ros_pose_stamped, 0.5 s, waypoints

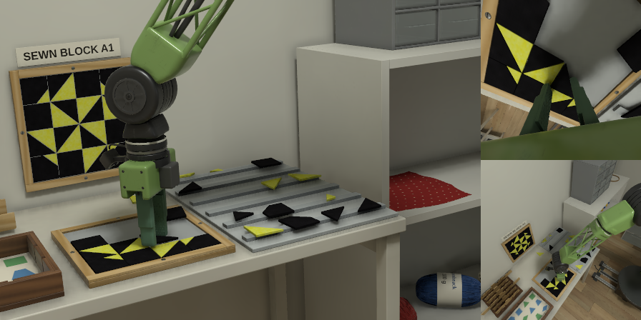R 910 210 18, 0 0 -100, 21 -98 0, 34. Base. Camera 241 1071 442, 49 -83 -27, -87 -49 -5
pose: {position: {x: 0.9103, y: 0.2102, z: 0.0180}, orientation: {x: -0.995, y: -0.103, z: -0.001, w: 0.002}}
gripper: {position: 0.0337}
base: {forward: 0.0000, left: 0.0000, turn_left: 0.000}

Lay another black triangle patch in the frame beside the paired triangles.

pose: {position: {x: 0.9091, y: 0.2116, z: 0.0151}, orientation: {x: -0.995, y: -0.103, z: -0.001, w: 0.002}}
gripper: {position: 0.0289}
base: {forward: 0.0001, left: 0.0000, turn_left: 0.000}
